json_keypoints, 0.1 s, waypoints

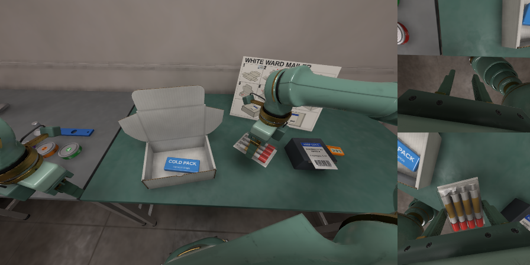R 340 -274 150, 0 0 -100, 50 -87 0, 81. L 350 267 151, 1 0 -100, -50 -87 0, 40. Base. Head -16 48. Camera 145 -22 504, 64 -18 -74, -27 -96 0
{"right": {"points": [340.6, -273.8, 270.2, 314.9, -230.5, 150.1, 365.4, -318.1, 150.3]}, "left": {"points": [349.5, 266.6, 270.9, 335.1, 240.6, 150.8, 365.3, 292.8, 151.0]}, "base": [0.0, 0.0, 0.000], "head": [-0.278, 0.838]}

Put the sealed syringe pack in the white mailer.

{"right": {"points": [340.9, -274.4, 270.1, 316.6, -233.6, 150.0, 364.2, -316.2, 150.2]}, "left": {"points": [349.5, 266.8, 270.8, 335.6, 240.1, 150.8, 365.4, 292.5, 150.9]}, "base": [0.0, 0.2, 0.000], "head": [-0.276, 0.838]}
